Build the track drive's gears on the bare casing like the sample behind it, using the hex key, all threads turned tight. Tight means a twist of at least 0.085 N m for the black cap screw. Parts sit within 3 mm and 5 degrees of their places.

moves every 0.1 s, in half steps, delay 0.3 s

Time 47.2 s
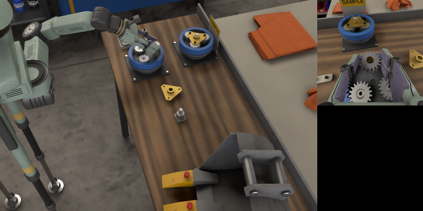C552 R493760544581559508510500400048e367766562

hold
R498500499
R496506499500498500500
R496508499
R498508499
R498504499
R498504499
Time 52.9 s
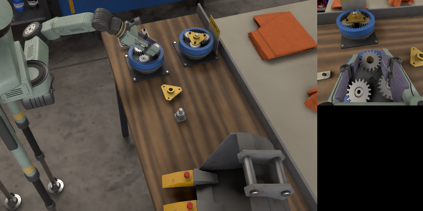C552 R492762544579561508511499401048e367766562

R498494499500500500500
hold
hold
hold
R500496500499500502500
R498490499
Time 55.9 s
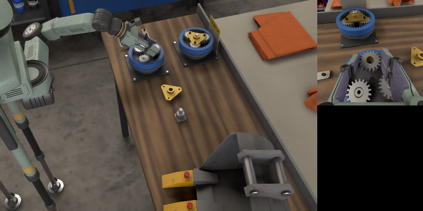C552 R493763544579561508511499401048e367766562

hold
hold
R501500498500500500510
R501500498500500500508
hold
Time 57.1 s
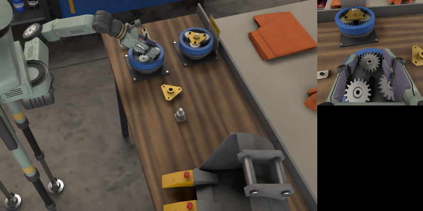C552 R493765544579561508511499401056e367767562

R533480413506508533491
R543496391506510539500
R545502384506510541494
R543506383505512543500
R543508383505514543494
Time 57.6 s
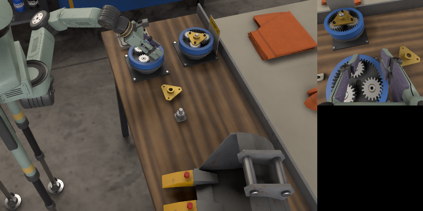C552 R498758531568573506506503400046e378752564

R542512385502514540500
R542514387500514539495
R542518387500514539500
R542520387500514539500
R538522392501514537500
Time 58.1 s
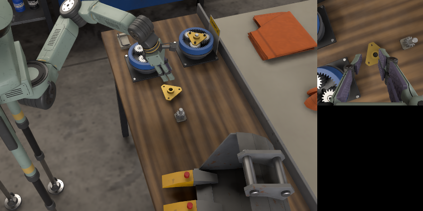C552 R509760500536593503492507401036e416728554

R536524400500514533500e607512406
R524528430498510522500
R513530464499506512500
R505520489
hold
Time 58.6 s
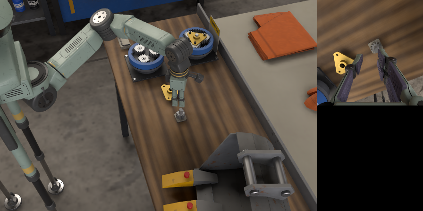C552 R520766472503600501479502402033e449724531

hold
hold
R499514502
R497530503
R498536501
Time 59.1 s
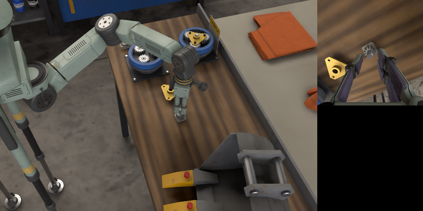C552 R521769469500600501477501403033e454727526

R500532500
R500520500
hold
hold
R500498500498500499466
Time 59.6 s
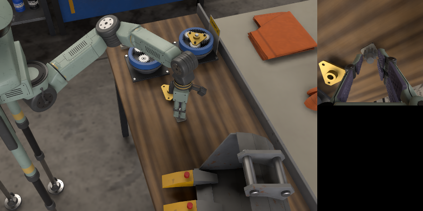C552 R520776470500600501477501403033e454730528

hold
R500500500
hold
hold
hold
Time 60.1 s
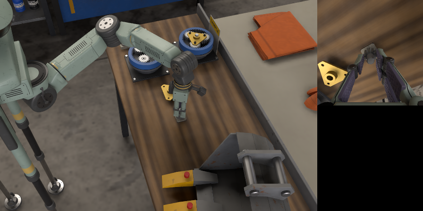C552 R520776470501600500477500403023e453731529

hold
hold
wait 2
R497474505
R492446516
R477432548500498500500
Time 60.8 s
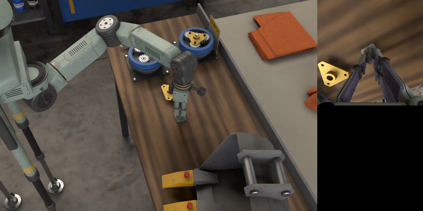C552 R520776470501600500477500403014e454731528

R463434579
R453440599
R451446601
R447452608501498502500
R446460612
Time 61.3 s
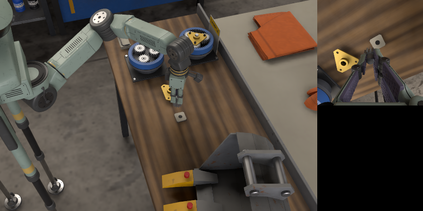C552 R516764479501600500478500402014e447725533

R446470612500498500500
R446480612500498500500
R443490615
R446498614e413494531
R449508609502498501500e417496526
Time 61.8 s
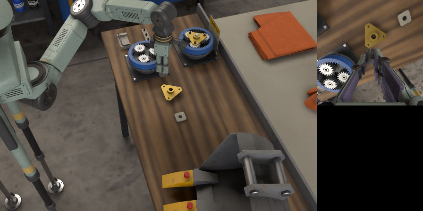C552 R502753507501600500479500402014e427722547

R451514599e430510523
R466524568e456520519
R482528537499500502500e476518512
R495518513
R499506502
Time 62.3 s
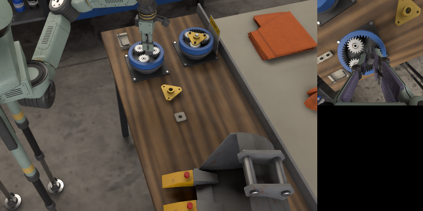C552 R488753536501600500481500402014e405724556

hold
hold
R500500500
R499504502500502500500
R499508502500504500500
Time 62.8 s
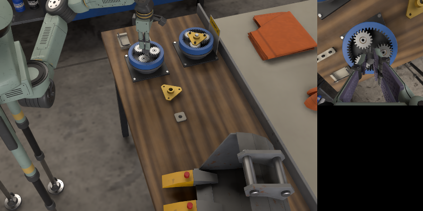C552 R485757541500600500481500402014e402726558

R499506502
R500504500
R500502500
R500504500
R500506500
R500508500
